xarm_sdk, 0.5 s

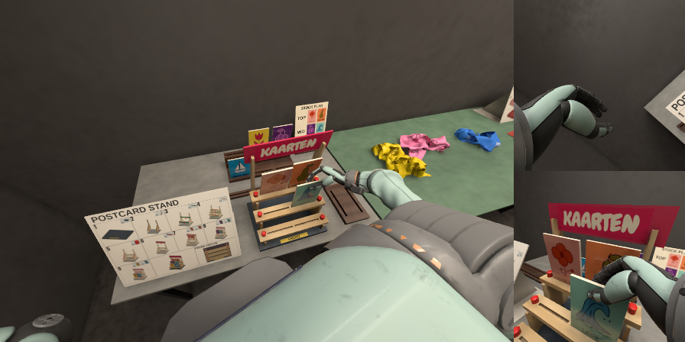R 267 -371 254, 25 64 -72, 97 -17 19, 3, tips 13 30 105, 20 47 105, 5 44 106. L 402 423 441, 49 -14 -86, -83 23 -51, 20, tips 12 -23 105, 20 -56 106, 5 -56 106. Base. Head -30 50. Camera 61 -39 739, 55 -32 -77, -50 -87 0
right.set_servo_cartesian([266.7, -371.0, 253.7, 165.5, -41.7, 89.9])
right.set_gripper_position(29)
right.move_thumb(13.4, 30.1, 105.2)
right.move_index(20.2, 46.8, 105.3)
right.move_middle(4.9, 44.1, 105.8)
left.set_servo_cartesian([402.2, 423.2, 441.4, -149.6, 0.0, -105.6])
left.set_gripper_position(211)
left.move_thumb(12.4, -23.1, 104.8)
left.move_index(19.8, -55.9, 105.9)
left.move_middle(5.4, -55.7, 105.7)
base.move(0.0, 0.0, 0.0)
head.move(-29.9, 49.9)

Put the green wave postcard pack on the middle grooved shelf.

right.set_servo_cartesian([262.6, -369.8, 253.2, 165.5, -41.8, 90.2])
right.set_gripper_position(0)
right.move_thumb(13.2, 32.2, 104.5)
right.move_index(19.9, 45.9, 104.8)
right.move_middle(4.8, 43.3, 105.2)
left.set_servo_cartesian([402.3, 423.4, 441.4, -149.6, 0.0, -105.6])
left.set_gripper_position(210)
left.move_thumb(12.2, -23.1, 104.8)
left.move_index(19.5, -56.4, 106.1)
base.move(0.0, 0.1, 0.0)
